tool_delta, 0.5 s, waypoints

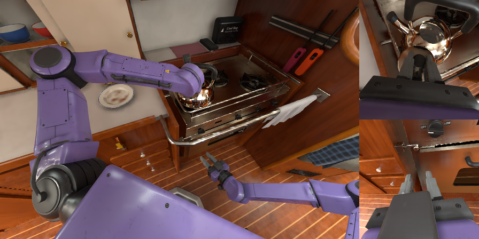R 139 656 219, -49 34 80, 85 0 52, 32. L 44 374 448, 9 71 69, 99 1 -14, 26. Camera 1436, 0 81 58, 100 0 0

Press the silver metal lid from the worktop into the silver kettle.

R500500500500500500500 L504526503493501506490
